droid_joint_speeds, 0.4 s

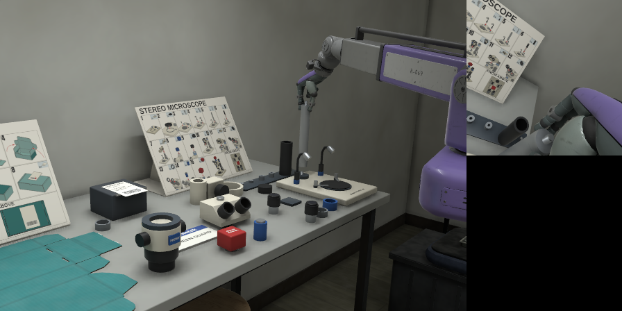R joints 39 94 186 9 -58 -15, 672 -453 265, 0 0 -100, 90 -44 -1, 24, tips 14 25 122, 24 64 123, 6 65 123, -8 29 64, -17 31 56. Torso joints 700. Base. Camera -48 1162 530, 51 -82 -24, -85 -53 3

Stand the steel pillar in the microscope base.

[-0.03, 0.02, -0.044, -0.01, -0.01, 0.01, 0.91, 0.000, 0.000, 0.000, 0.000, 0.000, 0.000, 0.000, 0.000, 0.000, 0.000, 0.000, 0.000, 0.000, 0.000, 0.000, 0.000, 0.000, 0.000, 0.000]
